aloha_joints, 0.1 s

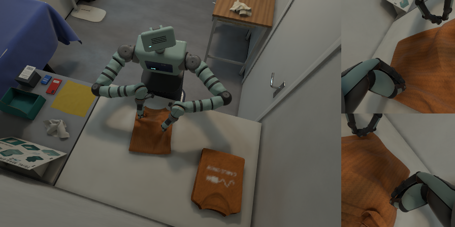R joints 82 44 -59 129 96 -132 139, 459 -54 82, -2 1 -100, 100 0 -2, 0, tips 13 33 103, 18 45 104, 4 46 105. L joints 80 68 -61 121 85 -71 60, 519 121 83, 1 -1 -100, -81 59 -1, 0, tips 13 -35 102, 17 -44 104, 4 -46 104. Torso joints 153. Base. Camera 969 228 1315, -41 -7 -91, -18 98 1
[1.404, 1.184, -1.066, 2.110, 1.477, -1.236, 1.045, 0.00, 0.013, -0.035, 0.102, 0.017, -0.044, 0.104, 0.004, -0.046, 0.104, 1.429, 0.761, -1.027, 2.250, 1.669, -2.308, 2.430, 0.00, 0.013, 0.033, 0.103, 0.018, 0.045, 0.104, 0.004, 0.046, 0.105, 0.153, 0.000, 0.000, 0.000]

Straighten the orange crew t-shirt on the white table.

[1.422, 1.188, -1.088, 2.189, 1.429, -1.322, 1.258, 0.00, 0.013, -0.035, 0.103, 0.017, -0.044, 0.105, 0.004, -0.047, 0.105, 1.408, 0.771, -1.009, 2.271, 1.658, -2.290, 2.374, 0.00, 0.014, 0.037, 0.102, 0.017, 0.043, 0.104, 0.004, 0.045, 0.104, 0.153, 0.000, 0.000, 0.000]
